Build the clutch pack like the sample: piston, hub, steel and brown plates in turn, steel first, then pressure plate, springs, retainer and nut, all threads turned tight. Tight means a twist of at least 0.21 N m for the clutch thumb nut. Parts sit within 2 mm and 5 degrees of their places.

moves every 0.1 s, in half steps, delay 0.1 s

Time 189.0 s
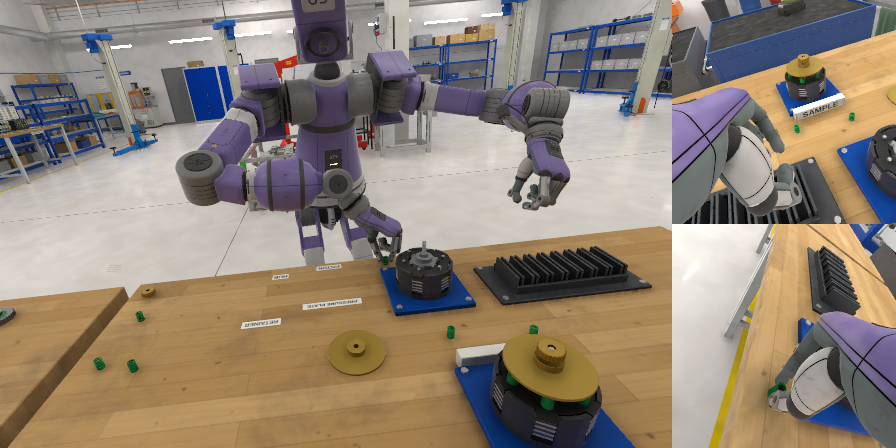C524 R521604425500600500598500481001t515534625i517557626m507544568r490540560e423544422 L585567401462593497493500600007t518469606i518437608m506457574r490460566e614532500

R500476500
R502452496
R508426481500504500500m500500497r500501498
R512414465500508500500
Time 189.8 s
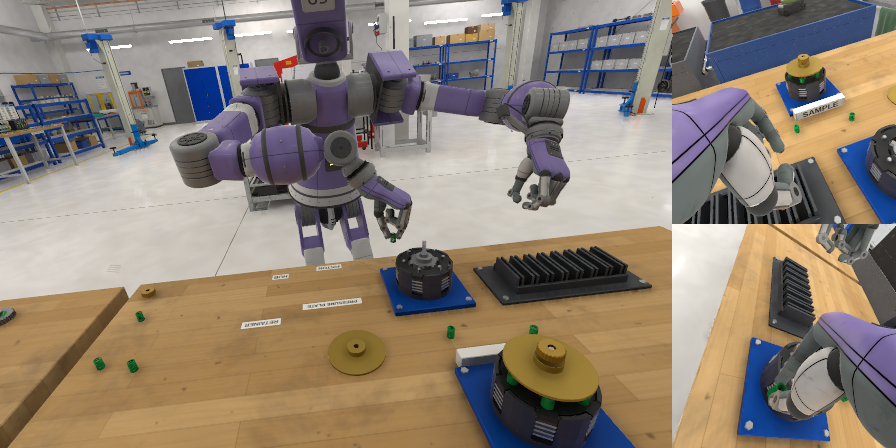C524 R526580410499600500596501471001t515534625i517557626m507544563r490542556e428531417 L585567401462593497493500600007t518469606i518437608m506457574r490460566e614532500

R530460406500520500500e539472488
R531474410500518500500e541484492
R525502431498514498500e534498496
R517530450498510498500
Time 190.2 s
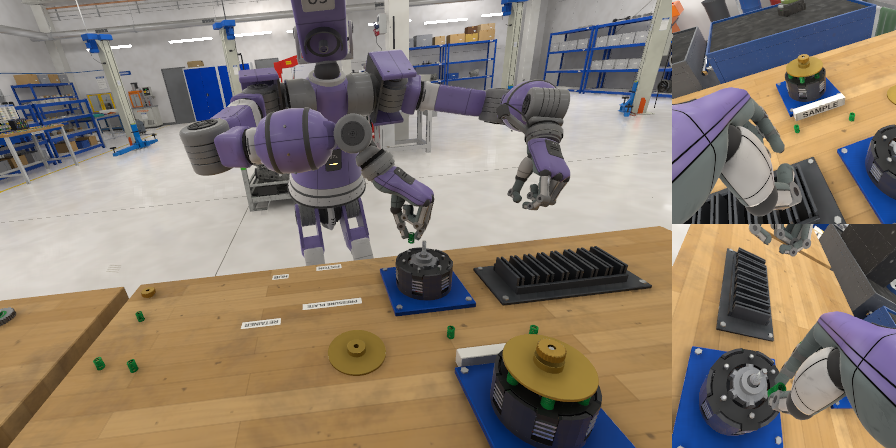C524 R532574392500600500591500459001t515534625i517557626m507544563r490542556e436527415 L585567401462593497493500600007t518469606i518437608m506457574r490460566e614531500

R507546473498506500500
R503546488
R502530498
R500512500
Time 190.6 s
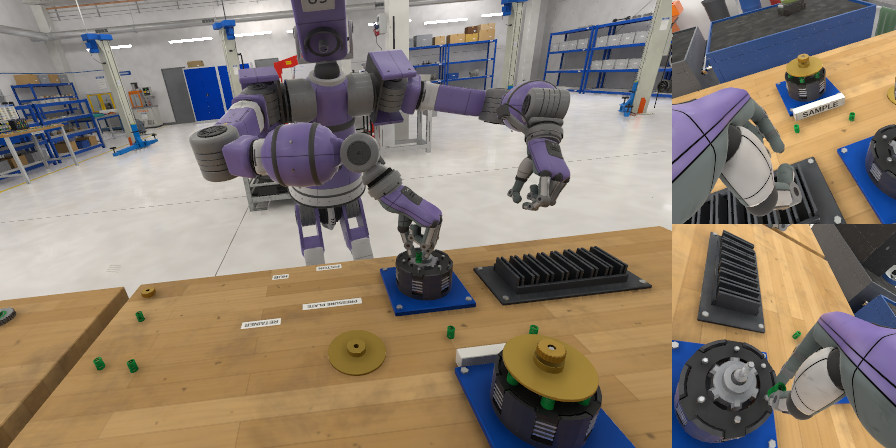C524 R533583388499600500590501457001t515534625i517557626m507544563r490542556e438531415 L585567401462593497493500600007t518469606i518437608m506457574r490460566e614532500

hold
hold
hold
R500504500498502498500
R500510500496502498500t502510497m500501500r500501500
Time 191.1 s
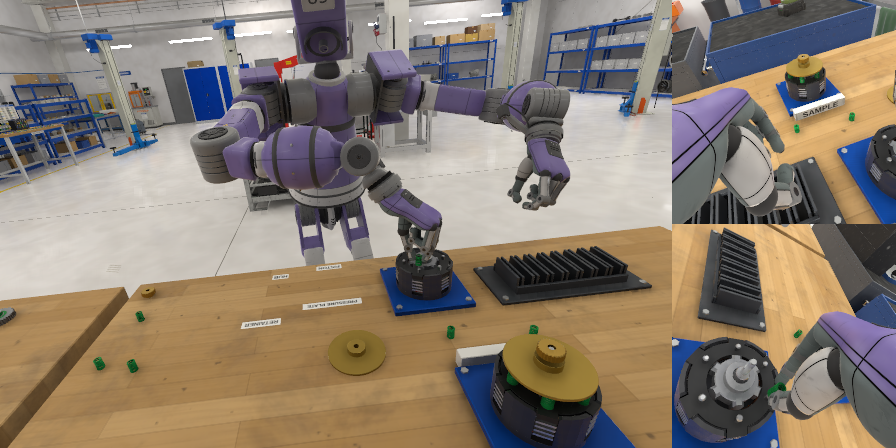C524 R533583388500600499590500456001t515534625i517557626m507544563r490542556e438532415 L585567401462593497493500600007t518469606i518437608m506457574r490460566e614532500

R500514500
R500512500498500500500
R500514500
R500514500t501507498i500492498
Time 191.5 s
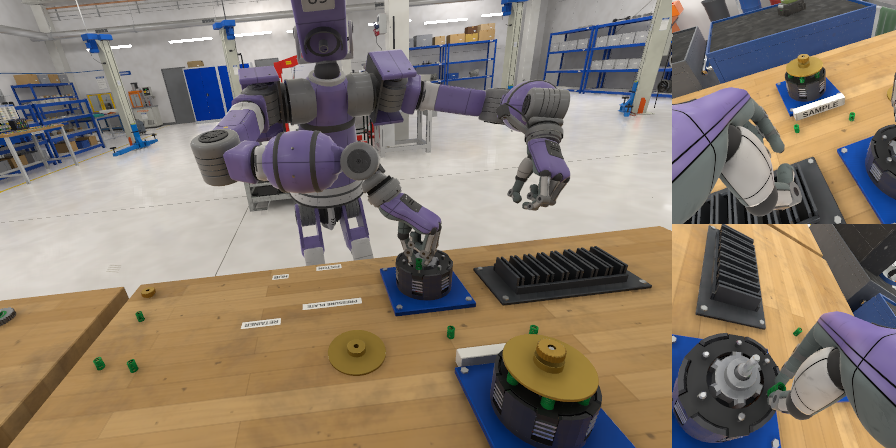C524 R533586388500600497590499456002t516534624i517557626m507545563r490543556e438533416 L585567401462593497493500600007t518469606i518437608m506457574r490460566e614532500

R500510500t500502499i500497499
Rt500499500i500501500
Rt500499500
Rt500499500i500502500
